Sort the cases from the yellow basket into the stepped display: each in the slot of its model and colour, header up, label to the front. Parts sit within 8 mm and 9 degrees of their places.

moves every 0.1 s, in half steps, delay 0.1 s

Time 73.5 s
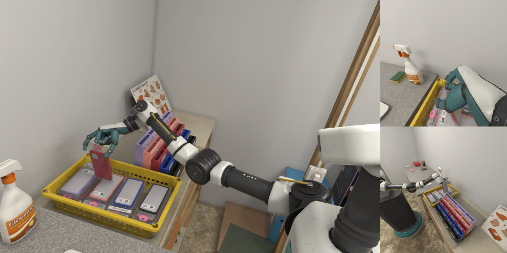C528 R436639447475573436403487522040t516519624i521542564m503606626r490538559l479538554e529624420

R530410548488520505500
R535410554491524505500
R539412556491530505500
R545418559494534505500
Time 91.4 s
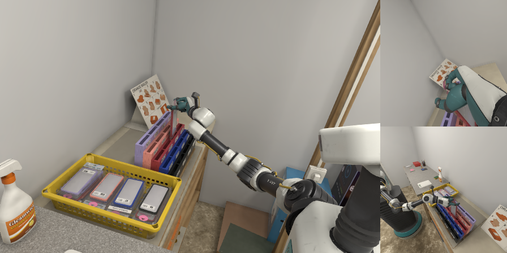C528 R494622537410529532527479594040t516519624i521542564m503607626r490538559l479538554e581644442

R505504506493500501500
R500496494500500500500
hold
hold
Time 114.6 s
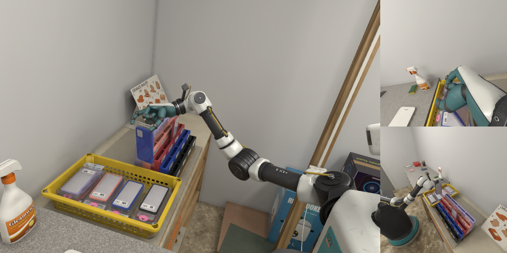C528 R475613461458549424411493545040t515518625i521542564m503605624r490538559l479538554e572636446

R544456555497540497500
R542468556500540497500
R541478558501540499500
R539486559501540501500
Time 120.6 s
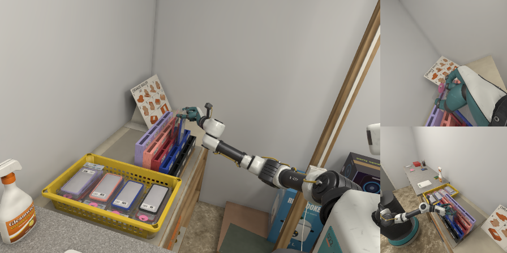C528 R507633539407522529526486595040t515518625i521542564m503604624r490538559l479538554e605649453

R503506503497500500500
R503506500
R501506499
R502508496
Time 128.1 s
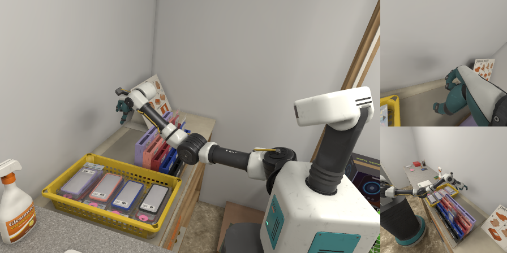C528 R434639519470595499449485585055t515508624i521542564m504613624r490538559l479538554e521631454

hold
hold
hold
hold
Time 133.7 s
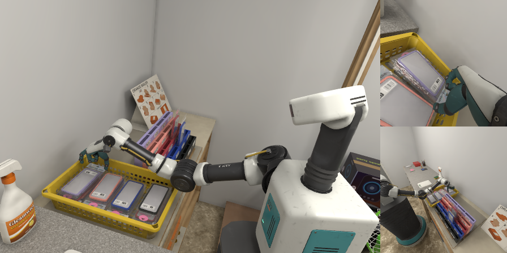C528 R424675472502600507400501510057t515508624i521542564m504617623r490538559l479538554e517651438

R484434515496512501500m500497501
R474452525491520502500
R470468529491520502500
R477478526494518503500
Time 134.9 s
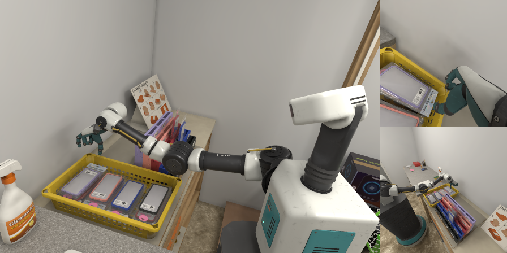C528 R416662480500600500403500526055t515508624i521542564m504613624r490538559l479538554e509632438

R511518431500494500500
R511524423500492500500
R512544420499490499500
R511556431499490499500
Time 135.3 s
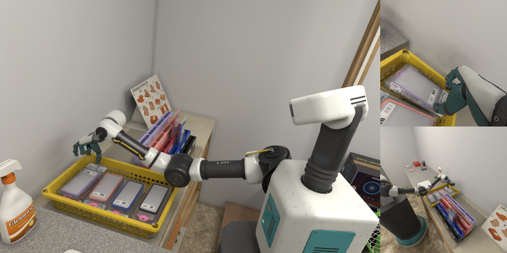C528 R418667466500600500402500522055t515508624i521542564m504613624r490538559l479538554e511642434

R508560455
R505554479500496500500
R500544494
R497532500
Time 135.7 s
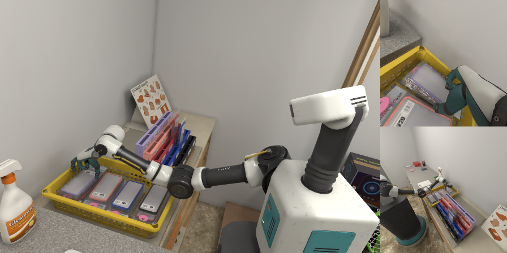C528 R419679458501600500402501518055t515508624i521542564m504613624r490538559l479538554e515651430

R497520500
R499512499
R504506496
R513500494
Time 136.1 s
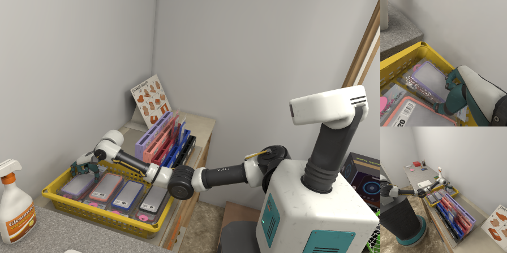C528 R418684459501600500402501518055t515508624i521542564m504613624r490538559l479538554e515652429

R519496494
R517496495
R510496496
R506494497
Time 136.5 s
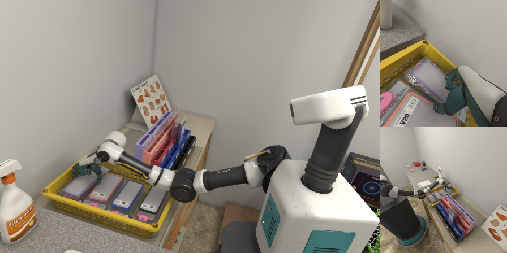C528 R421684458500600500402500518055t515508624i521542564m504613624r490538559l479538554e517655430

R501490499
R501486499
R501480499
R503478497
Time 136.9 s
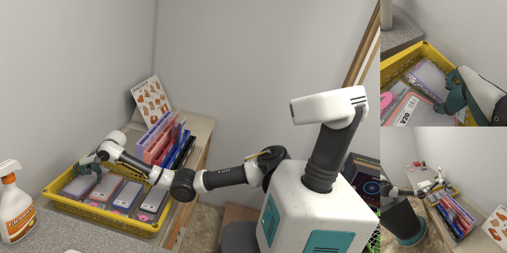C528 R421683458500600500402501518055t515508624i521542564m504613624r490538559l479538554e517655430

R503482497
hold
hold
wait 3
Rt500502500m500493501
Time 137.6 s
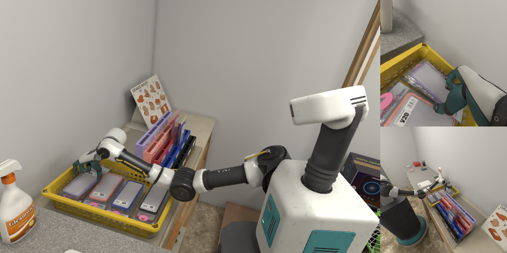C528 R421681458500600500402501518055t515508624i521542564m504613624r490538559l479538554e517654430

hold
hold
hold
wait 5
R506496519
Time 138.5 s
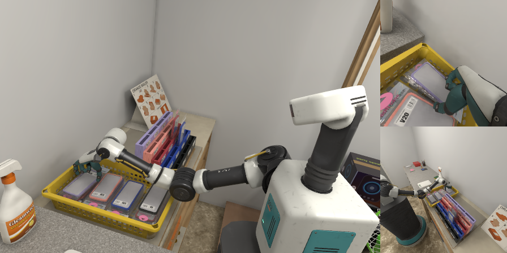C528 R421681458501600500402501518050t515509624i521542564m504607625r490538559l479538554e517654430

R512496540500502500500
R518496565501504501500
R519498572501504501500
R519500572501504501500
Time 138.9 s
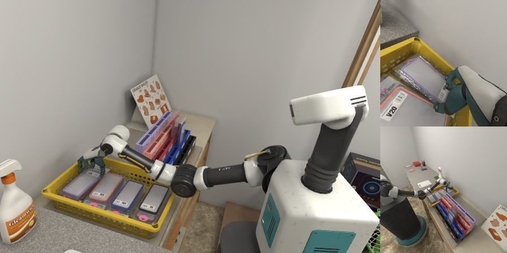C528 R423681467500600500402500519050t515509624i521542564m504607625r490538559l479538554e518654434

R514500557501504501500
R510506532
R505512512
R503514497
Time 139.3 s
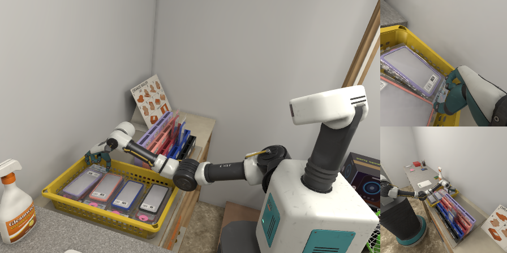C528 R425683478500600501402500521050t515509624i521542564m504607625r490538559l479538554e520652441

R502506496
R502500496
Rt500500501
hold
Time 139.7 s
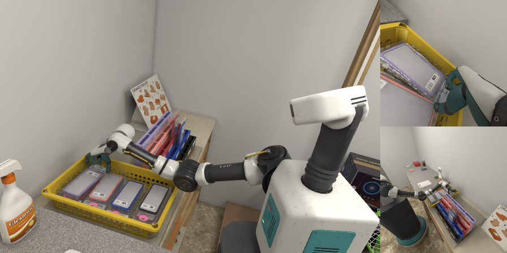C528 R425685477500600501402500521050t515510624i521542564m504607625r490538559l479538554e520652441

hold
hold
Rt500500499
Rt500499499
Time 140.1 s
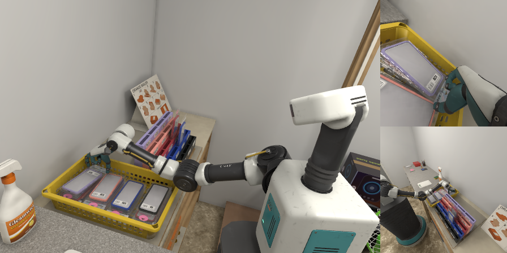C528 R425685477500600501402500521050t515509625i521542564m504607625r490538559l479538554e520652441

R503490497t500498499
R504478499
R503474500
R501480499t500501500
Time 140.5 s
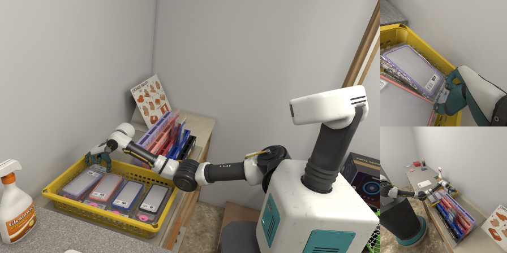C528 R425683478500600501402500521051t515508624i521542564m504607625r490538559l479538554e520652441

hold
R503494497
hold
hold
hold
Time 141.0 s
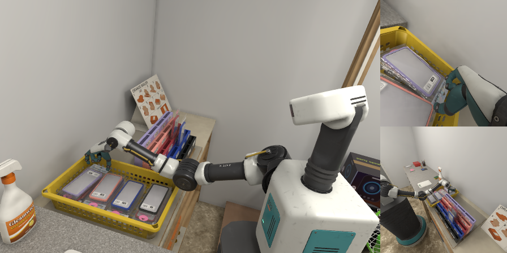C528 R425681478500600501402499521051t515509624i521542564m504607625r490538559l479538554e520652441

R504498496499504501500
R503498495499508501500
R503500495500508500500
R503498495500508500500
R504506496
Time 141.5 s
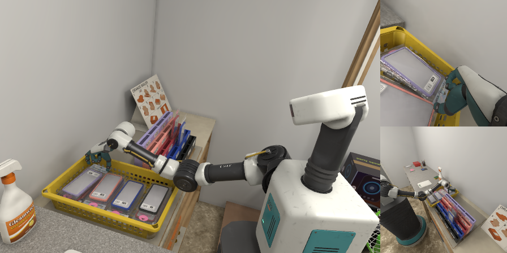C528 R425682477499600500403499525051t515509624i521542564m504607625r490538559l479538554e520653441

R503510497
R503510497
R503506497
hold
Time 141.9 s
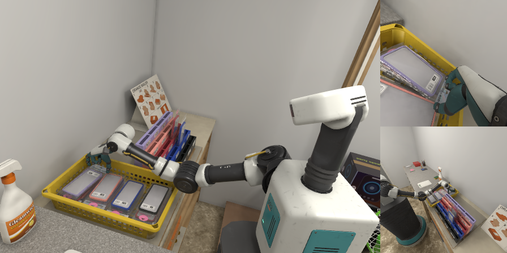C528 R425684477499600500404499527051t515509624i521542564m504607625r490538559l479538554e520654440

hold
Rt500501500
Rt501502501
Rt501503501
hold
Rm500493500
Rt501506500m500489501
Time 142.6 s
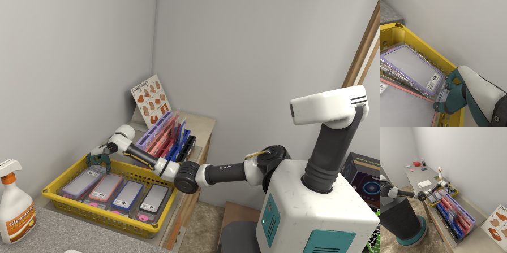C528 R425684477499600500404499527049t515510625i521542564m504607625r490538559l479538554e521654440

Rt501510499
Rt500513498m500489500
Rt500512497m500489500
Rt499512497m500489500
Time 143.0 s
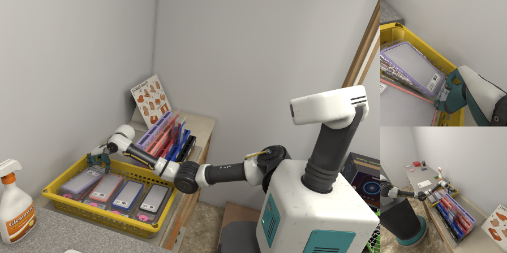C528 R425684477499600500404499527042t516514624i521542564m504600625r490538559l479538554e521654440

Rt499512498
Rt498512499
hold
hold
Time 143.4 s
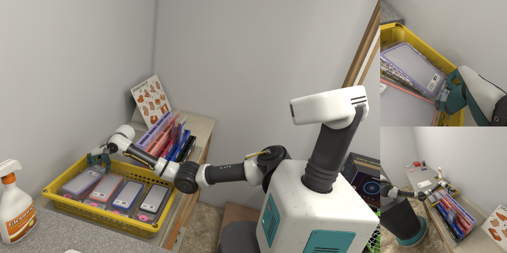C528 R425685477499600500404499527041t514515624i521542564m503600625r490538559l479538554e521654440

R501490499504500499500
R501482499509500498500
R501472501514500495500t502500500
R500466506519498494500t504500501
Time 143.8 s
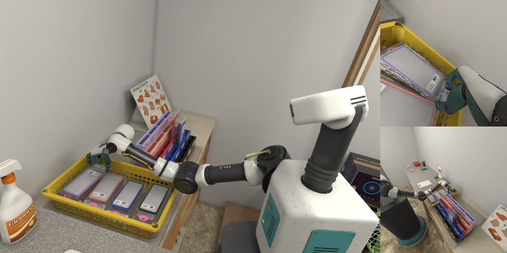C528 R425683477501600504404500527042t513514624i521542564m503600625r490538559l479538554e520654439

R502464514520498493500t505501501
R506470522517498492500t504505501
R507484526507498496500t501509500
R509498525499500501500t497513500
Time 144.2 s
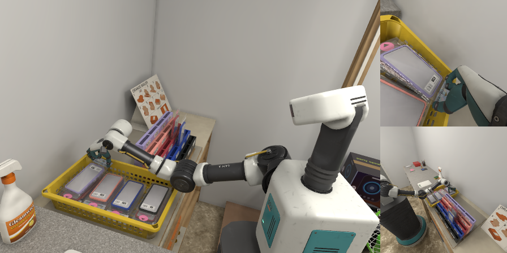C528 R426677481506599516403501526044t519510625i521542564m503595626r490538559l479538554e517651438

R509502516
hold
hold
R502496496t499503498
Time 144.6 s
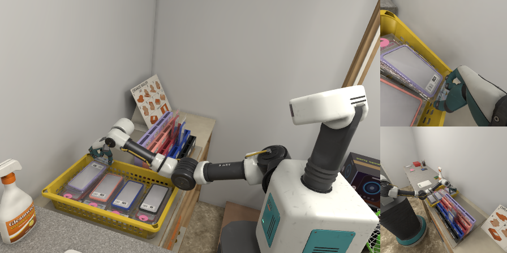C528 R427678484505599515403501526042t516513626i521542564m503598626r490538559l479538554e518650440

Rt498503497
Rt498486498m500511498
Rt500487500m500511499
Rt501488500
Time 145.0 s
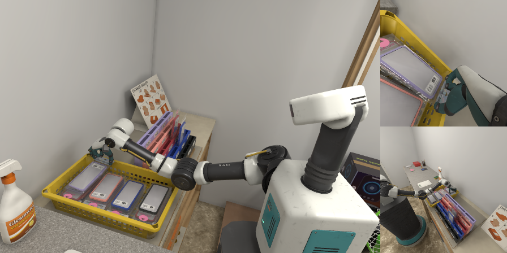C528 R426678484505599515403501526050t514506624i521542564m503600625r490538559l479538554e518650440

Rt501495500m500508499
Rt500503500m500506499
Rt500506500m501505499
Rt500506500m501504500
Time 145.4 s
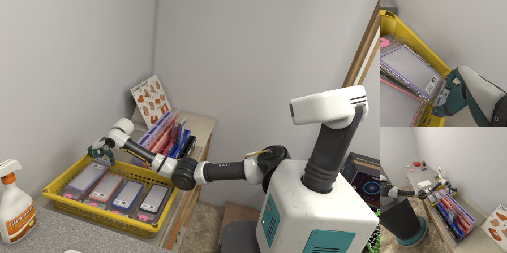C528 R426678484505599515403501526062t515500624i521542564m503612624r490538559l479538554e518650440

Rt500504500
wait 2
R504498502503498497500t500501500
R507500505509498495500
R508502506512498492500
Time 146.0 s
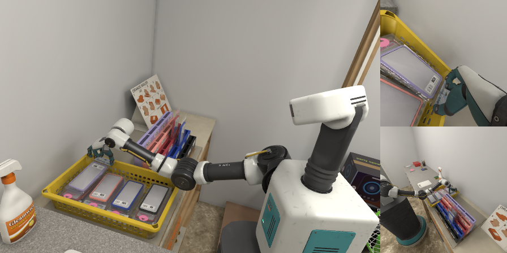C528 R427678484505599515403501526059t515505624i521542564m504615624r490538559l479538554e518650440

R510504505513498491500
R507512502510498493500
R506518500507500496500
R504512499
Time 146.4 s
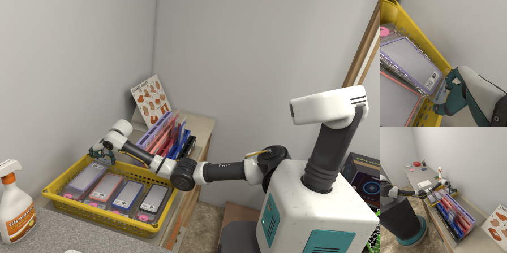C528 R428680486510597523403504524058t515505624i521542564m504615624r490538559l479538554e517650438

hold
hold
Rt500511500m500493501
Rm499491502
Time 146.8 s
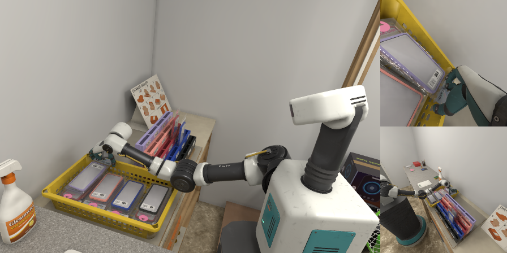C528 R428682486511596524403505525058t515505624i521542564m504615624r490538559l479538554e517651438

Rm499491502
Rt500506500m500491501
Rt500508500m500491501
Rt500511500
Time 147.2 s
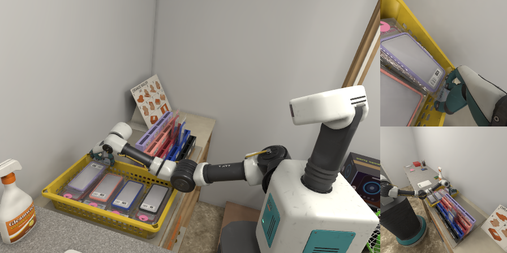C528 R428682486511596524403505525046t515513624i521542564m504607625r490538559l479538554e517651438

Rt500513499
Rt500515499
Rt500515498
hold
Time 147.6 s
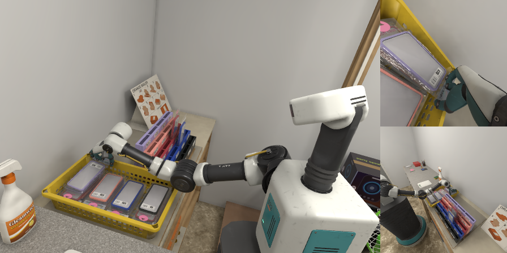C528 R428682486511596524403505525043t515517625i521542564m503608625r490538559l479538554e517651438

hold
R501488499
R501480499
hold
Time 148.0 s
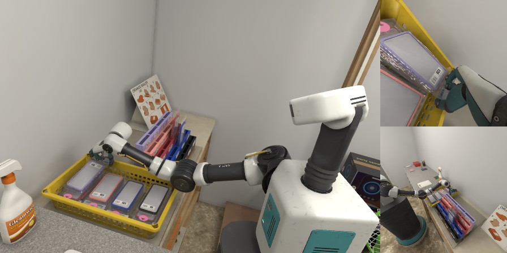C528 R428681486511596524403505525042t516518625i521542564m503609624r490538559l479538554e517651438

R503490497
hold
hold
hold
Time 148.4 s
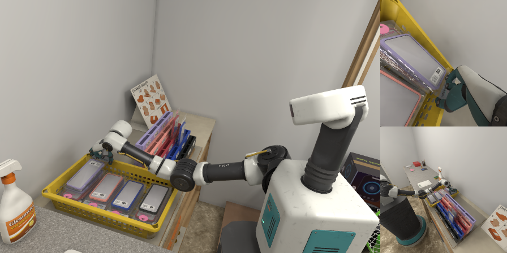C528 R428680486511596524403505525038t516522624i521542564m503608625r490538559l479538554e517650438

R503492497503500500500
R502488496506500500500
R502482493508498500500
R502478490513498499500
R501472486517498498500
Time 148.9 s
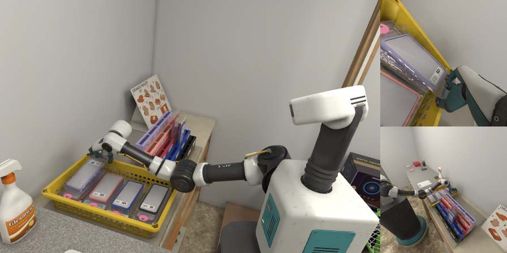C528 R428678486511595528403504524038t516522624i521542564m503608625r490538559l479538554e517650437

R498466483519498497500
R498460480523496496500
R497454479524496494500
R496446471529496493500
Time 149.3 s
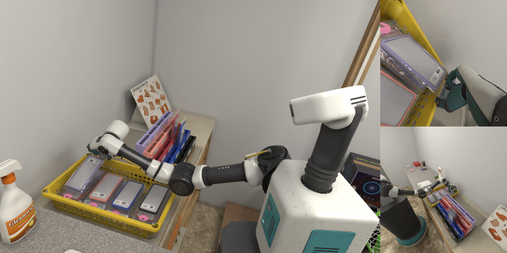C528 R427672483512590542403503523038t516522624i521542564m503608625r490538559l479538554e516651433

R493440466530496492500
R492436458532498490500
R490434456532498490500
R488434454532498490500
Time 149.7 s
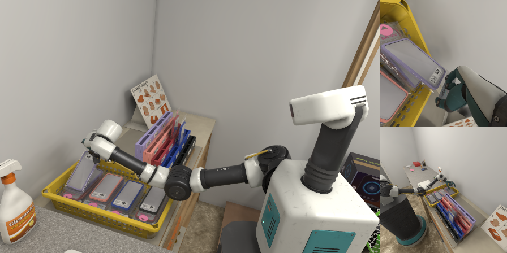C528 R426660477516578560402504522038t516522624i521542564m503608625r490538559l479538554e512649425

R488442457527500492500
R491448463522500491500
R492452467517500492500
R493450471514500495500
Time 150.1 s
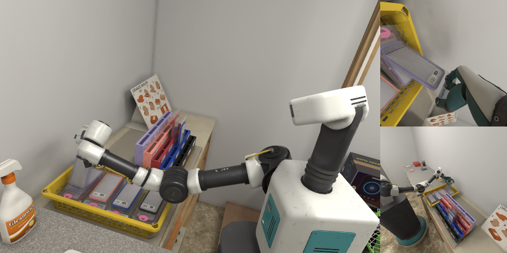C528 R423648470521565573403506522038t516522624i521542564m503608625r490538559l479538554e508644416

R494446476513498496500
R497434481513494496500
R502424493513490496500
R508414512510482499500
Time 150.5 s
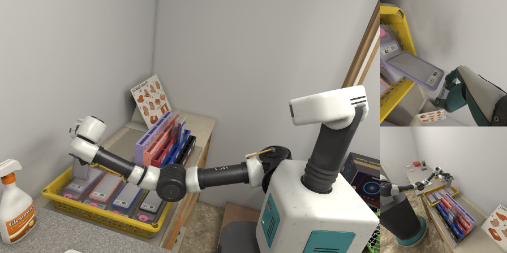C528 R422637466520558579402507520038t516522624i521542564m503608625r490538559l479538554e505639412

R513414529507476499500
R519418548506470500500
R524426559504466502500
R529434571500462503500
